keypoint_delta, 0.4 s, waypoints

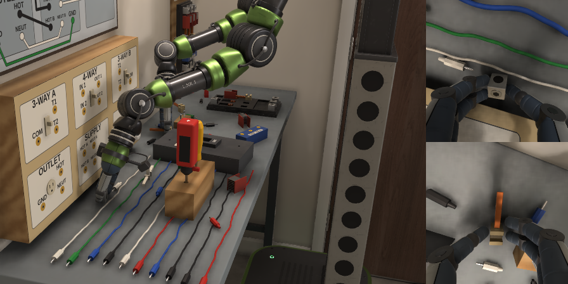R -128 619 1626, 0 100 4, -14 -4 99, 23, tips 0 -20 145, 12 20 146, -12 19 146. L -249 617 1169, -34 92 18, -10 15 -98, 21, tips 0 20 146, 12 -19 147, -12 -18 147. Base. Camera 1492, 1 38 93, 100 -4 0

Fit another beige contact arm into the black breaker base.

R500500500t500500500i500500500m500500500 L500477500501497515498502484t500491497i500506498m500507497 B500500500
